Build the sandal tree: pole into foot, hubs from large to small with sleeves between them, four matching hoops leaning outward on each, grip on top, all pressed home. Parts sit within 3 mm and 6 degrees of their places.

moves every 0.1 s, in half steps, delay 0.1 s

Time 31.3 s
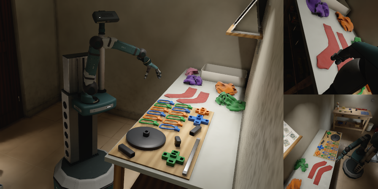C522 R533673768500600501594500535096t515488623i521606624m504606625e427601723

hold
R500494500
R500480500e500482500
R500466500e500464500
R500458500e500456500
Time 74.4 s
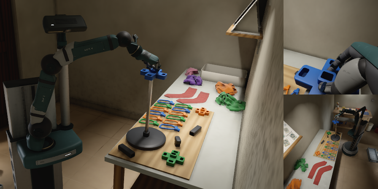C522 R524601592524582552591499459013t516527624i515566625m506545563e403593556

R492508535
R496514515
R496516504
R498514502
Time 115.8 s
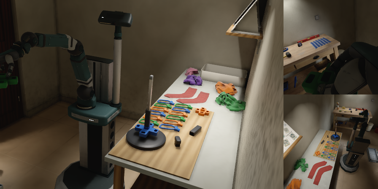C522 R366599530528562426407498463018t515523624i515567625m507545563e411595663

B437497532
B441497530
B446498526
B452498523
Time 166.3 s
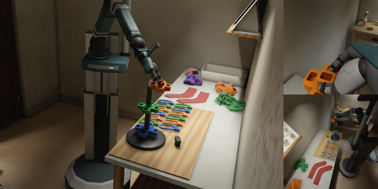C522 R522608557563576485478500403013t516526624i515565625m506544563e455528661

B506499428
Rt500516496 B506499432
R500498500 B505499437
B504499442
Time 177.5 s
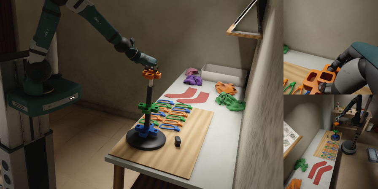C522 R522605598525576560593498464013t515526624i515565625m506544563e415515551

R500518498
R500540498502502500500
R502552498
R502552498502502500500
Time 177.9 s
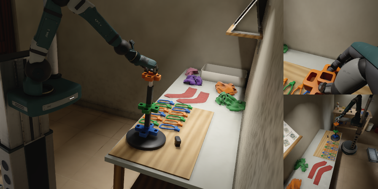C522 R522611598525576560593498464013t515526624i515565625m506544563e419516553

R500542498
R498530498
R498514498
hold
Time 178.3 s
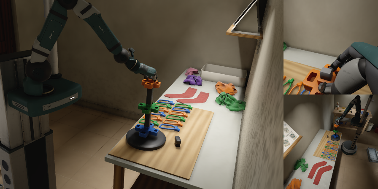C522 R523619598526575561593498463013t516526624i515565625m506544563e424518554

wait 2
Rt500512497i502488497
Rt500504499i501496499
Rt500499500i500501500
Rt500497500i500503500
R500502500t500495500i500505500
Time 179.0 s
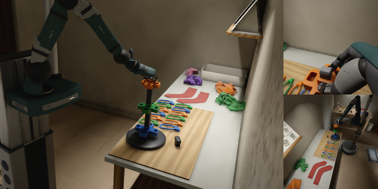C522 R523619598526575561593498463016t516525624i515567626m506544563e424518554

Rt499488500i500513499m500499505
Rt499487500i500514499m500500506
Rt498488500i500512499m500500506
Rt499498500i500502500m500500506
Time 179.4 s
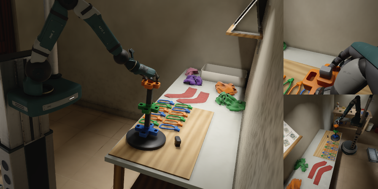C522 R523619598525575561593499463035t515512624i515581625m506544569e424518554

Rt500503501i500497501m500499505
hold
Rt500503500m500500502
hold
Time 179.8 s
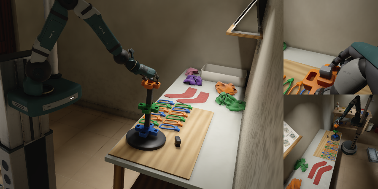C522 R523619598525575561593498463030t515515625i515578626m506543574e424518554

R500498500
R500496500
hold
R500496498
R494482485500502500500
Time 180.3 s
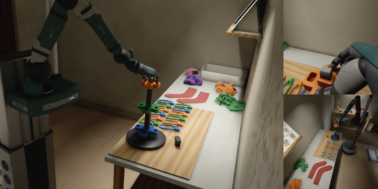C522 R523619598525575561593498463030t515516624i515578626m506543574e423518554

R487464471500506500500
R482438466500506500500
R484424467500506500500
R492428485
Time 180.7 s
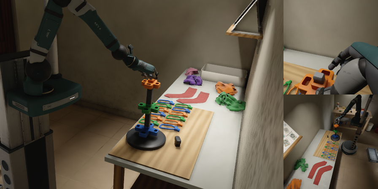C522 R520609592528575560592498460030t515516624i515578626m506543574e412514549

R502444502500500500500
R505470506
hold
hold
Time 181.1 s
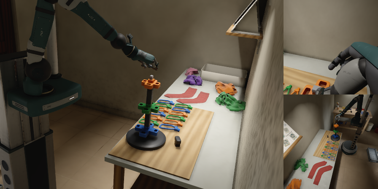C522 R520599591528575560591498459030t515516624i515578626m506543574e408513548

hold
Rt500499500i500501500
Rt500493501i501508501m499501511
Rt500484501i503516501m498510532
Rt500477500i505524499m498538547
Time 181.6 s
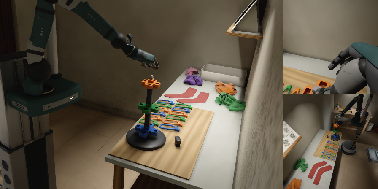C522 R520599591528575560591498459036t515512625i516583626m506543581e408513548

Rt500479497i505517498m499559537
Rt500487498i503511498m500544519
Rm500526502
Rm500512499
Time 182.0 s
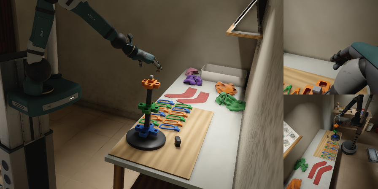C522 R520599591528575560591498459096t515489623i521602625m504597626e408513548

hold
hold
B500500498
B499500493
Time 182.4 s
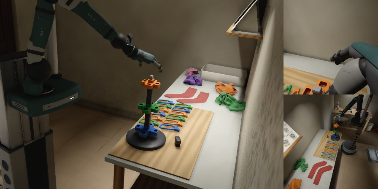C522 R520599591528575560591498459096t515488623i521604625m504606625e408513548

B498500486
B497500480
B497500473
B496500467
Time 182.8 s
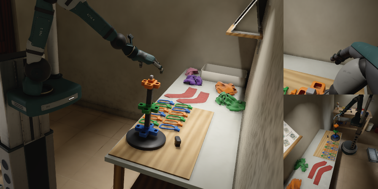C522 R521599585531575558589498455096t515488623i521604625m504606625e407513547

B495500460
R500498498 B494500455
B493500449
B492500445
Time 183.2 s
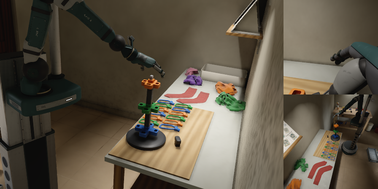C522 R522599568538575554583498444096t515488623i521604625m504606625e404513545

B492500440
B492501435
R500500498 B491501431
B490501428
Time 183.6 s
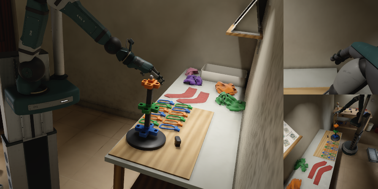C522 R520599543548575546571498429096t515488623i521604625m504606625e399513542

B490501425
B490501421
B490501420
B489501418
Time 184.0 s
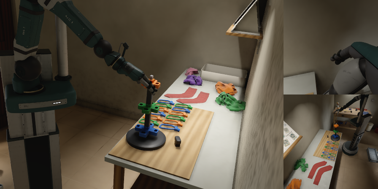C522 R511599513557575533552498415096t515488623i521604625m504606625e393513541

R498500498 B489501417
B489501416
B489501417
B489501417
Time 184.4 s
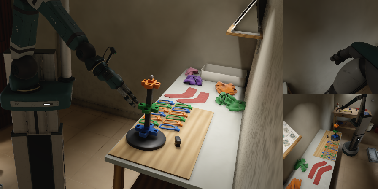C522 R493599484563575518529498404096t515488623i521604625m504606625e386513541

R500500500 B490501417
B490501419
B490501423
B490501424
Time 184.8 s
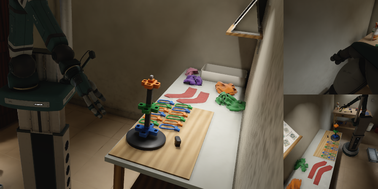C522 R469599461566575502504498400096t515488623i521604625m504606625e379513543

B490501427
B491501432
R500500500 B492501436
B493501439
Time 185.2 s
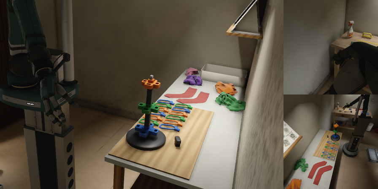C522 R444599446565575487482498402096t515488623i521604625m504606625e374513545

B493501444
B493501450
B494501456
B495501462
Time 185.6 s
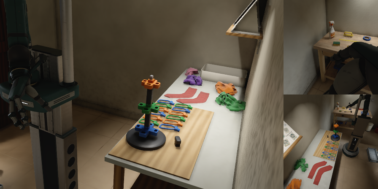C522 R423599439562575477466498406096t515488623i521604625m504606625e371513548

R500500500 B496501467
B497501473
B498501480
B498501487
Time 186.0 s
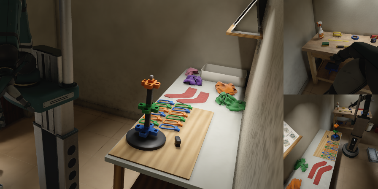C522 R411599436559575471458498409096t515488623i521604625m504606625e370513550

R502500500 B499501493
B498501498
B494501502
B486501505
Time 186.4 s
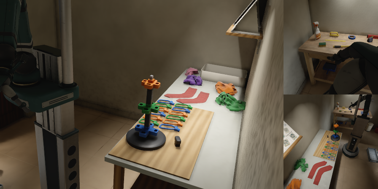C522 R409599436559575470456499410096t515488623i521604625m504606625e370513551

B479501510
B472500515
B465500520
B459499521
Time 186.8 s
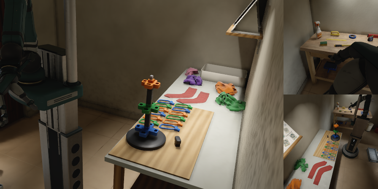C522 R417599445559575471457499410096t515488623i521604625m504606625e378513560

R502498504 B454499524
R502498504 B449498525
B443498525
B439498525
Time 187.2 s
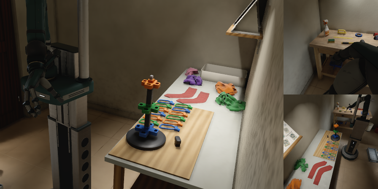C522 R437599465561575474463499407096t515488623i521604625m504606625e391513579

B436498525
B434497526
B431497526
B429497525
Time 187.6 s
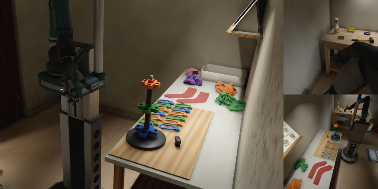C522 R461599493563575479469499405096t515488623i521604625m504606625e408513604

B428497524
B428497523
B429497521
B430497521
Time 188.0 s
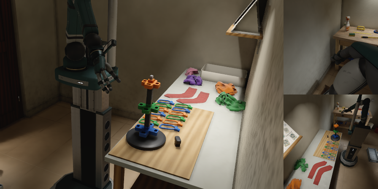C522 R485599527564575483477498403096t515488623i521604625m504606625e423513633

B432498520
B435498519
B438498519
R498500496 B441498518
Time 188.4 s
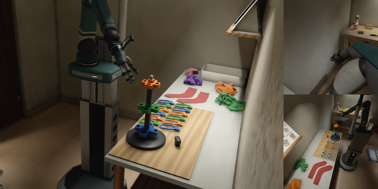C522 R504599559565575488483498401096t515488623i521604625m504606625e435513660

R498500498 B446498515
B451499514
B457499512
B463499512
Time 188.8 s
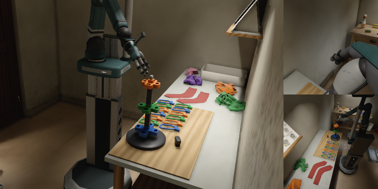C522 R517599585565575491488498401096t515488623i521604625m504606625e443513681

B469499510
B475499506
B482499504
B490499502
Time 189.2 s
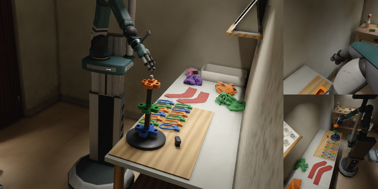C522 R524599600566575493491498400096t515488623i521604625m504606625e447513692

B497499502
B501499506
B502499514
B503499523
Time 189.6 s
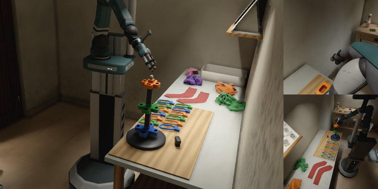C522 R525599601566575493492499400096t515488623i521604625m504606625e447513693

R502500504 B504499531
B505499538
R500500500 B506500545
B508500551
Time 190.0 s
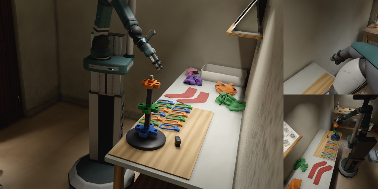C522 R536599608566575500501499400096t515488623i521604625m504606625e450513692

B509500557
B509500563
R502500500 B510500568
B511500573
